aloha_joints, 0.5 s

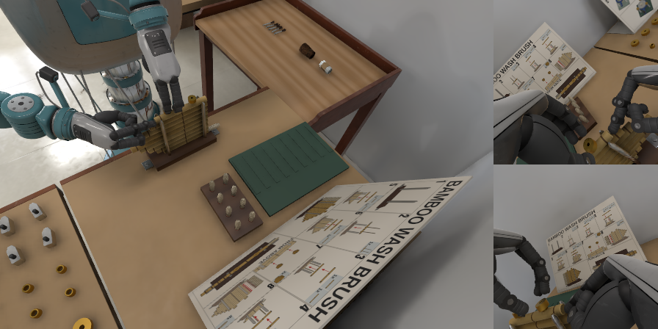R joints 7 45 -43 115 -59 0 168, 394 -64 132, 9 97 -24, 99 -6 10, 0, tips 21 44 80, 17 51 125, 6 43 75. L joints 94 12 -104 121 46 -89 108, 393 -14 171, -1 0 -100, -100 9 1, 23, tips 16 -28 125, 24 -66 126, 6 -66 125. Torso joints 339. Base. Camera 802 -163 586, -39 39 -84, 60 80 9
[1.648, 0.211, -1.807, 2.107, 0.809, -1.561, 1.889, 0.24, 0.016, -0.028, 0.125, 0.024, -0.066, 0.126, 0.006, -0.066, 0.125, 0.116, 0.791, -0.747, 2.010, -1.022, -0.001, 2.931, 0.00, 0.021, 0.044, 0.080, 0.017, 0.051, 0.125, 0.006, 0.043, 0.075, 0.339, 0.000, 0.000, 0.000]

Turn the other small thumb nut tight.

[1.608, 0.159, -1.816, 2.058, 0.795, -1.620, 1.969, 0.24, 0.016, -0.028, 0.124, 0.024, -0.066, 0.126, 0.006, -0.067, 0.125, 0.119, 0.791, -0.751, 2.006, -1.022, -0.003, 2.930, 0.00, 0.021, 0.044, 0.080, 0.015, 0.058, 0.126, 0.006, 0.043, 0.075, 0.339, 0.000, 0.000, 0.000]
